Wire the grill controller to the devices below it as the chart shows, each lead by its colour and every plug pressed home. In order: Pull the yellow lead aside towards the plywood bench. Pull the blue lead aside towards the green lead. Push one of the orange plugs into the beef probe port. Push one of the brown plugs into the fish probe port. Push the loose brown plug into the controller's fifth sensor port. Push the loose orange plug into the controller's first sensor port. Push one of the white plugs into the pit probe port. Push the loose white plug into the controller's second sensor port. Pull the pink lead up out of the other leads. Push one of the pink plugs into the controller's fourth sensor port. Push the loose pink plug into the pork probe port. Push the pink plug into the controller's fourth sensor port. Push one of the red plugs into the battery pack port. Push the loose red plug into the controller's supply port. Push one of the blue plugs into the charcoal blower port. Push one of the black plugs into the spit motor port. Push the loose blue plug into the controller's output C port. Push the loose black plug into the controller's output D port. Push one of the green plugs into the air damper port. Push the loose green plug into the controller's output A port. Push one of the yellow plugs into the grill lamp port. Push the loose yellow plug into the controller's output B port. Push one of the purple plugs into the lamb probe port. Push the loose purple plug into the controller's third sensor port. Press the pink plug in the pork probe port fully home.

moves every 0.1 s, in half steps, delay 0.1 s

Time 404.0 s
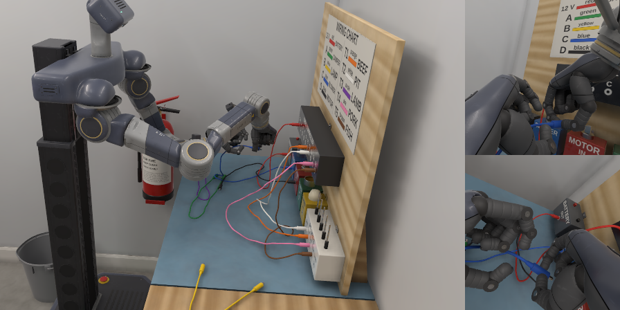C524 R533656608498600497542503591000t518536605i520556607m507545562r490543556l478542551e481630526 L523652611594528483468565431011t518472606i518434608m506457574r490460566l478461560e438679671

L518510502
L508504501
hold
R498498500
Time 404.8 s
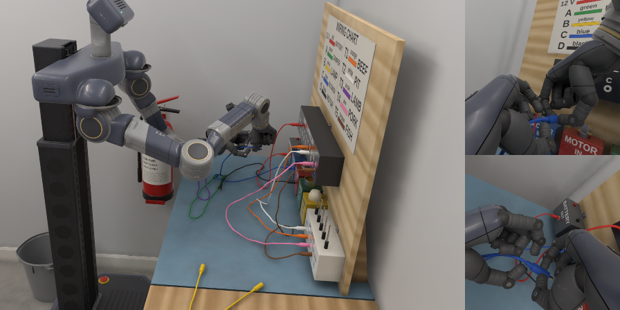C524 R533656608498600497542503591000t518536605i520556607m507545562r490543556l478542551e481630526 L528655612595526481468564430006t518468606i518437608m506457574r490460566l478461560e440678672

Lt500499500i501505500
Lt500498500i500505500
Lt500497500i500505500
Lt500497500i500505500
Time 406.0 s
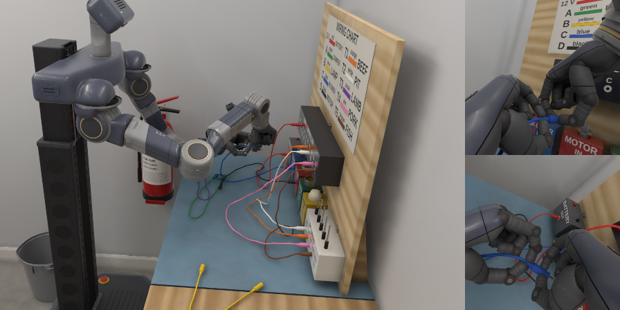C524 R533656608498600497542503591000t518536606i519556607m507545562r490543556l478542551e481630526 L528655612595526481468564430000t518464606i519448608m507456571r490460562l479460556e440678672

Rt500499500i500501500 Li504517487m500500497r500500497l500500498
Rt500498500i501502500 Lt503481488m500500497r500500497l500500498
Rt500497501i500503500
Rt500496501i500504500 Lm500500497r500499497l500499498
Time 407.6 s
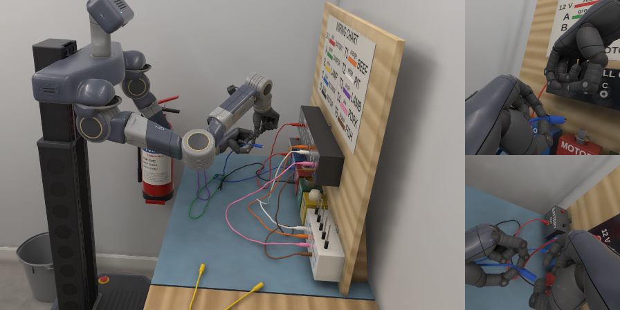C524 R533638603498600497542503591009t518530606i518565608m506543574r490540566l479540559e483622525 L530650608596526487472565429000t517464607i519448609m507455563r490457556l478458551e445677667

R496418453e499454486 L537444451502472498500
R496426455e497460486 L542448456502470498500
R496434459e497464488 L548460462504468500500e561448409
R495446465 L553472475504468500500e541456409
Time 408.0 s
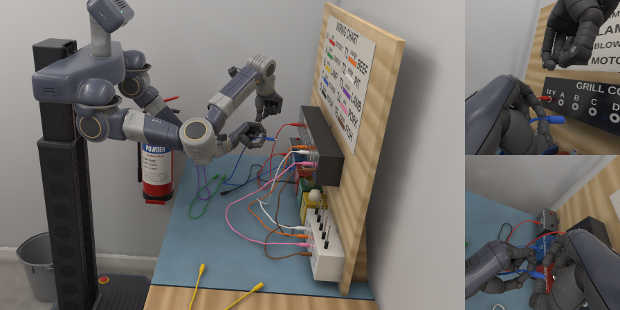C524 R533621593498600497542503591009t518530606i518565608m506543574r490540566l479540559e482612521 L539639599596525508489566426000t517464607i519448609m507455563r490457556l478458551e464667649

R496460474 L552482481502470500500
R497478486 L551488489502476498500
L549494494502484498500
R498498504 L540498500500492500500
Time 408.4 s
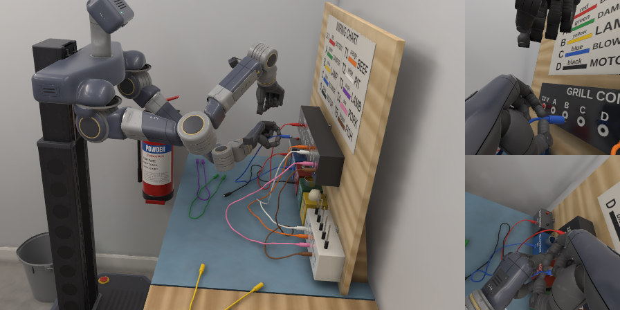C524 R532614588498600497542503591009t518530606i518565608m506543574r490540566l479540559e482607519 L551636596593524528505568427000t517464607i519448609m507455563r490457556l478458551e471657632

R498498504 L528498503
L514498503
hold
hold
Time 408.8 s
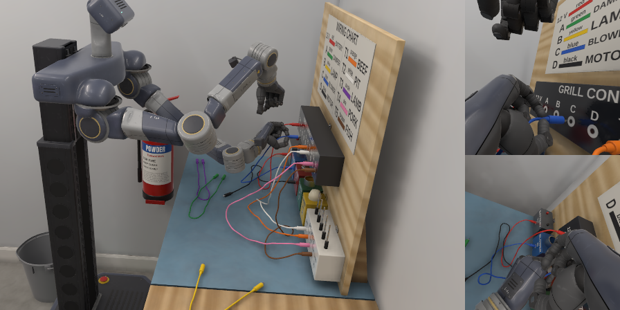C524 R532614588498600497542503591009t518530606i518565608m506543574r490540566l479540559e482606519 L557636596592525530506568427000t517464607i519448609m507455563r490457556l478458551e473653627

hold
hold
hold
R498500504
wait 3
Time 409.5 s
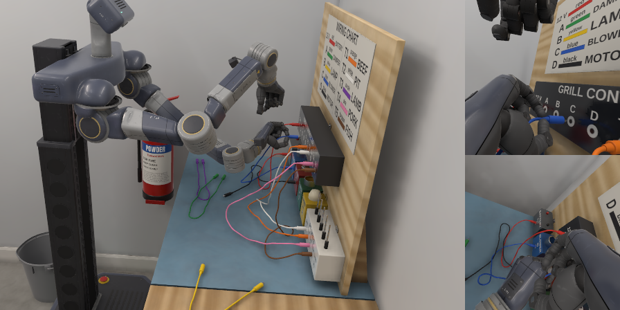C524 R532614588498600497542503591009t518530606i518565608m506543574r490540566l479540559e482607520 L557636596592525530506568427000t517464607i519448609m507455563r490457556l478458551e473653627

L500500500
L504500500
L508500501
L510500503
L508500503
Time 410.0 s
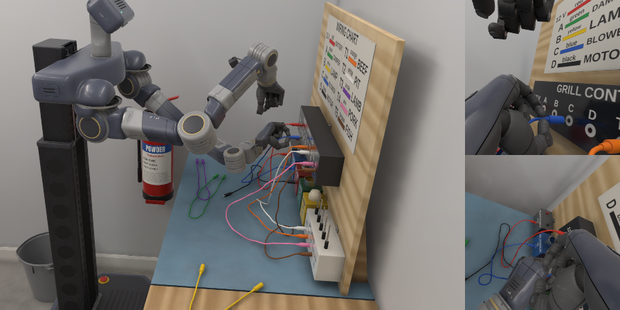C524 R532614588498600497542503591009t518530606i518565608m506543574r490540566l479540559e482607520 L559636596592524530506568427000t517464607i519448609m507455563r490457556l478458551e473652626

L506498503
L502498502
L502498504
L503498506
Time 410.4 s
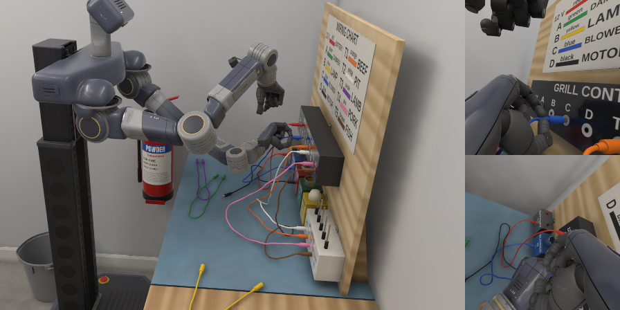C524 R532614588498600497542503591009t518530606i518565608m506543574r490540566l479540559e482607520 L560636596592524530506568427000t517463607i519448609m507455563r490457556l478458551e473652626

L506498505
L506498505
L506498505
hold
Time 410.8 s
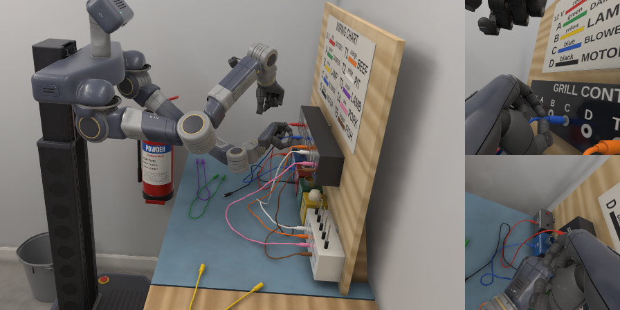C524 R532614588498600497542503591009t518530606i518565608m506543574r490540566l479540559e482607520 L560636596592524530506568427000t517463606i519448608m507455563r490457556l478458551e473652626

hold
L510500503
L516500503
L518500504
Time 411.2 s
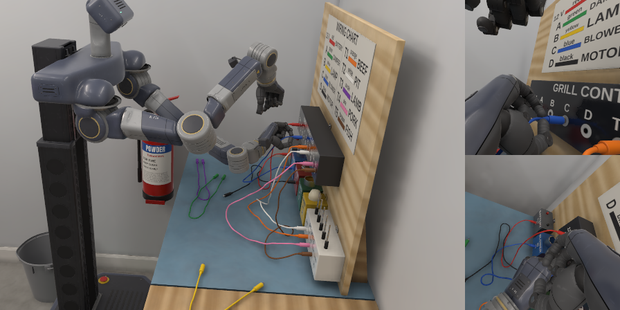C524 R532614588498600497542503591009t518530606i518565608m506543574r490540566l479540559e482607520 L561636596592524530506568427000t517463606i519447608m507455563r490457556l478458551e474651626

L522502504
L526504504
L524502502
hold
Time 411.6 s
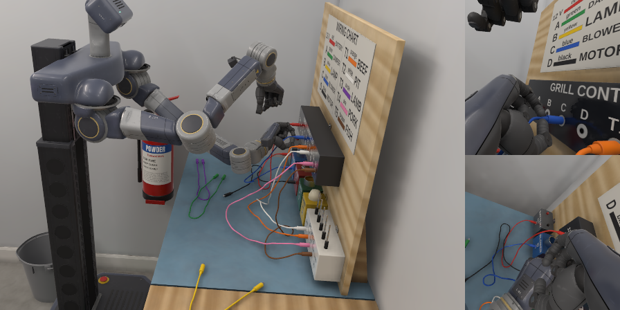C524 R532614588498600497542503591009t518530606i518565608m506543574r490540566l479540559e482607520 L562636596592524530506568427000t516463606i519446608m507455563r490457556l478458551e474650624

hold
hold
hold
hold
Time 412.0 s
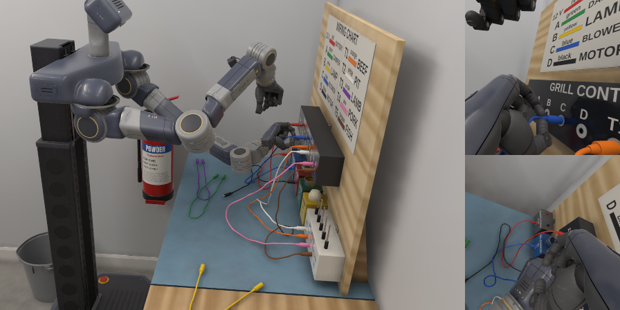C524 R532614588498600497542503591009t518530606i518565608m506543574r490540566l479540559e482607520 L563636596592524530506567426000t516463605i519446608m507455562r490457556l478458551e474650624

L510500503t504482490e506492503
L500500504t503487494i503513492m500501503r500501502l501501501e505498509
L498498504t502498499i500500497m500502507r500502506l501502505
L500498504t501507501i499490499m500500508r500501506
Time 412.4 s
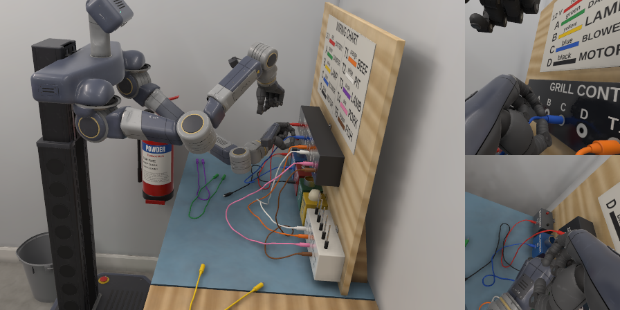C524 R533614588498600497542503591009t518530606i518565608m506543574r490540566l479540559e482607520 L562636596592524530506568427000t516463606i519446608m507456564r490457557l478459552e474650625

Lt501509502i498489500m500500506r500501504
L496496504t501509502i499490501m500500504r500500502l500500502
L486490499t500503500i499497500m499500505r500500502
L477482492502500500500m499500507r500500502l500500502
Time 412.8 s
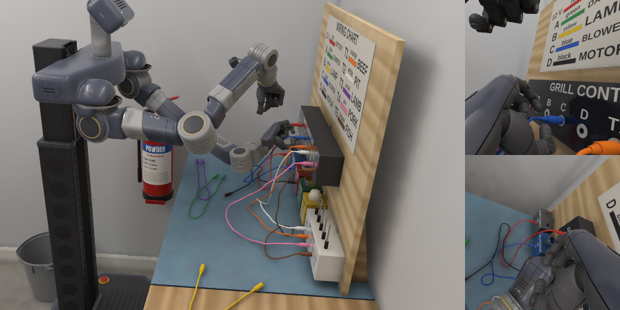C524 R532614588498600497542503591009t518530606i518565608m506543574r490540566l479540559e482607520 L562636596592525530506568427011t518472607i518435608m507457571r490459562l478460557e475650626

L467476487514504501500i500501500m499499506r500500502
L459474488526508502500m500500502
L442470497530516507500m500500499r500501501l500501501
L423470503531522511500r500501501e489538575
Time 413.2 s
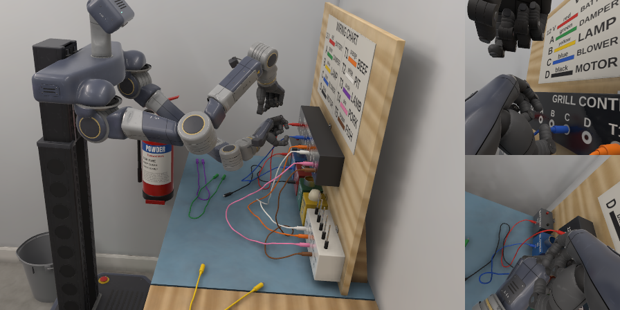C524 R532614588498600497542503591009t518530606i518565608m506543574r490540566l479540559e482607520 L555631593593523529501577436010t517471606i517435608m506457577r490459565l478460558e474653629

L406486517521524512500m500500498e476546582
L396508535505524513500t500501500i500499500r500500501l501500501e457558578
L399532547491522511500r500500501e439566571
L409550552483518510500e422568563
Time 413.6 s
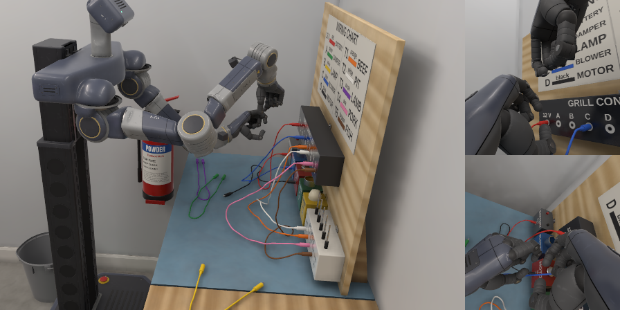C524 R532614588498600497542503591009t518530606i518565608m506543574r490540566l479540559e482607520 L534630598595529514482582446011t517471606i518435608m506457575r490459566l479461560e468663646

L421562553481514508500e408564556
L431564550479510506500e395558550
L446556541482508504500e398546539
L459544530484506503500e409532526
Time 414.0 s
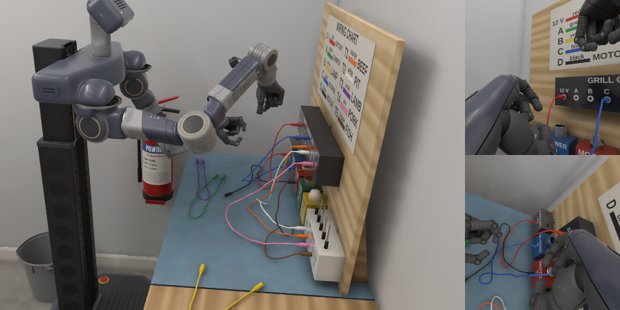C524 R532614588498600497542503591009t518530606i518565608m506543574r490540566l479540559e482607520 L518643608593536499472572437011t517472606i518434608m506457574r490460566l479461560e448678659

L476526518e443518513
L489510507e480506504
L498502500498500500500
hold
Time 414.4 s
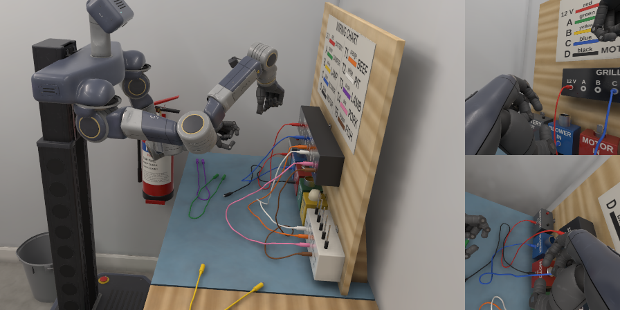C524 R532614588498600497542503591009t518530606i518565608m506543574r490540566l479540559e482607520 L514648611593536495470569434011t517472606i518434608m506457574r490460566l479461560e435682663

L498500500
R496498502500500498500t499499500i499501500
R503496510501494488500
R514496523504488474500
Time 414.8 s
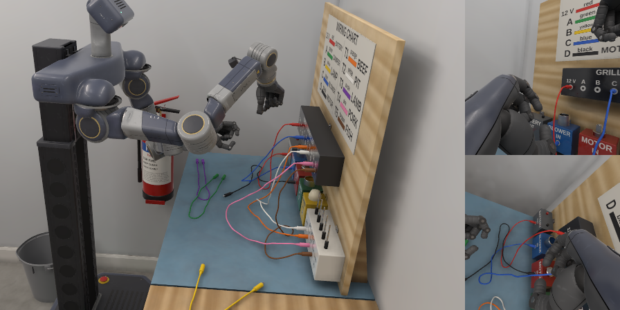C524 R533614589500600497541503591010t517529606i518565608m506544574r490540566l479540559e482607520 L514648611593536495470568433011t517472606i518434608m506457574r490460566l479461560e435682663

R523492538506484460500
R526488549505480450500
R523478554505476442500e502520502
R519470556508476438500e496524496
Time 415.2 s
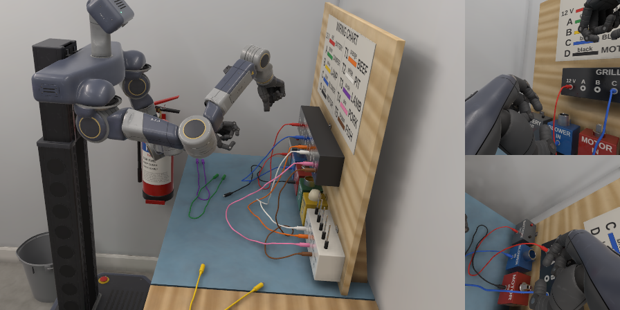C524 R539612598531595503527489596011t517529606i517566608m506544574r490540566l479540559e482610520 L514648611593536495470568433011t517472606i518434608m506457574r490460566l479461560e435682663

R511464553508476436500e498526496
R503458553508476436500
R491452551510478437500
R479446550512478435500
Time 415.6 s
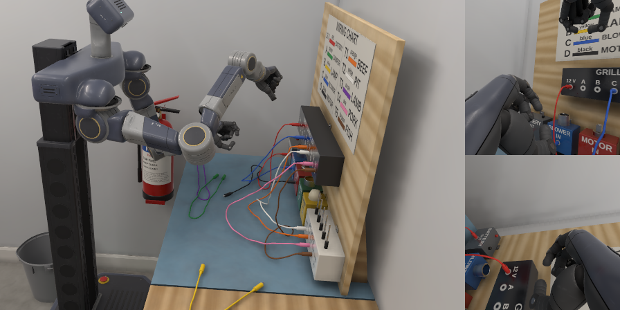C524 R543602610570570516500477597011t517529606i517566608m506544574r490540566l479540559e482615520 L514648611593536495470568433011t517472606i518434608m506457574r490460566l479461560e435683663

R467442547512478435500
R456438542514480437500e494534497
R438438536516480437500e491536491
R425440531518478437500
